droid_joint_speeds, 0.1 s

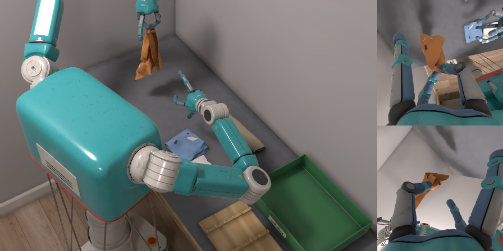R joints 47 42 -53 112 -102 30 74, 443 9 206, 22 91 -35, -97 24 1, 45, tips 0 -29 123, 96 0 108, 0 29 123, -95 0 109. L joints 123 60 -101 88 -50 86 -25, 472 205 396, -3 -10 -99, 34 -94 9, 0, tips 0 7 121, 81 0 120, 0 -5 119, -75 0 122. Torso joints 435. Base. Camera -490 -829 1484, 49 43 -76, 67 -74 2

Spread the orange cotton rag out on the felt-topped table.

[-0.02, -0.13, 0.04, 0.05, -0.41, -0.01, 0.37, 0.70, 0.000, 0.051, 0.000, 0.000, 0.000, 0.000, 0.000, -0.058, 0.000, 0.000, 0.000, 0.000, 0.00, 0.00, 0.00, 0.00, 0.00, 0.00, 0.00, 1.00, 0.000, 0.000, 0.000, 0.000, 0.000, 0.000, 0.000, 0.000, 0.000, 0.000, 0.000, 0.000, 0.000, 0.000, 0.000, 0.00]
